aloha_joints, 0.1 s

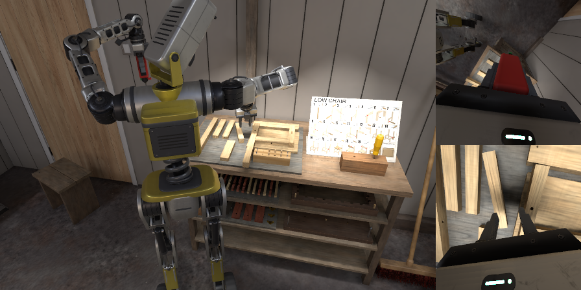R joints 89 64 -120 94 -104 48 39, 472 -380 863, 25 -3 -97, -4 -100 2, 43. L joints 124 24 -103 75 -60 99 141, 479 116 1226, 0 -2 -100, 100 1 0, 42. Torso joints 471. Base. Camera -903 -36 1620, 84 -11 -53, -16 -99 -4
[2.165, 0.417, -1.801, 1.310, -1.039, 1.722, 2.460, 0.38, 1.557, 1.118, -2.096, 1.634, -1.821, 0.835, 0.689, 0.39, 0.471, 0.000, 0.000, 0.000]

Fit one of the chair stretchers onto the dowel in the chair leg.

[2.174, 0.411, -1.796, 1.295, -1.034, 1.736, 2.455, 0.29, 1.549, 0.986, -2.136, 1.720, -2.143, 0.845, 1.227, 0.39, 0.465, 0.000, 0.000, 0.000]
